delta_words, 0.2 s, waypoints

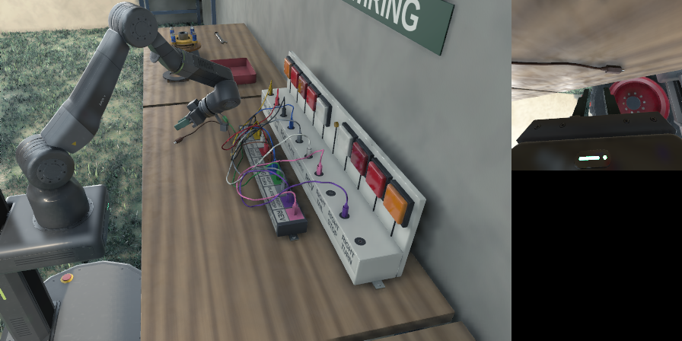R -266 688 1252, -79 58 19, -23 0 -97, 25. Base. Camera 1520, 0 58 82, 100 0 0

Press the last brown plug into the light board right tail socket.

R right 1 near 3 ccw 13 tipright 1 B500500500
